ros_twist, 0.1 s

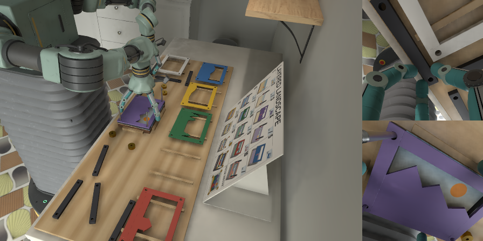R 430 -7 863, 0 -1 -100, -1 -100 1, 142, tips 0 -86 145, 74 41 145, -74 41 145. L 342 281 844, 0 0 -100, 100 0 0, 19, tips 0 21 147, 14 -9 147, -13 -8 147. Base. Camera 770 -735 1499, -19 73 -66, 96 28 3

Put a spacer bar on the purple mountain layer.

right_twist: {linear: {x: -0.006, y: 0.005, z: 0.182}, angular: {x: 0.00, y: 0.00, z: 0.00}}
right_gripper: {position: 0.142}
right_thumb: {thumb_x: 0.000, thumb_y: 0.000, thumb_z: 0.000}
right_index: {index_x: 0.000, index_y: 0.000, index_z: 0.000}
right_middle: {middle_x: 0.005, middle_y: 0.011, middle_z: -0.001}
left_twist: {linear: {x: 0.000, y: 0.000, z: 0.000}, angular: {x: 0.00, y: 0.00, z: 0.00}}
left_gripper: {position: 0.015}
left_thumb: {thumb_x: 0.000, thumb_y: 0.000, thumb_z: 0.000}
left_index: {index_x: 0.000, index_y: 0.000, index_z: 0.000}
left_middle: {middle_x: 0.011, middle_y: 0.013, middle_z: -0.008}
cmd_vel: {linear: {x: 0.000, y: 0.000}, angular: {z: 0.00}}
